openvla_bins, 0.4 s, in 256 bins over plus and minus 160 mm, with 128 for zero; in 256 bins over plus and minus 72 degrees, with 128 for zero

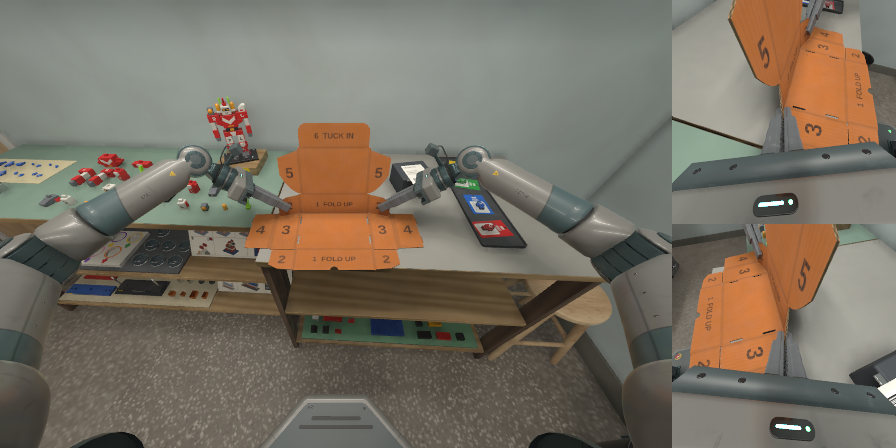R 146 -55 695, -74 37 56, 32 -54 78, 3. L -156 -56 694, 74 37 57, 33 54 -78, 3. Base. Head 0 45. Camera 498, 0 -71 -71

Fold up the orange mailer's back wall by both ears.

130 139 126 182 128 106 0 127 139 126 182 129 150 0 128 128 128 128 128
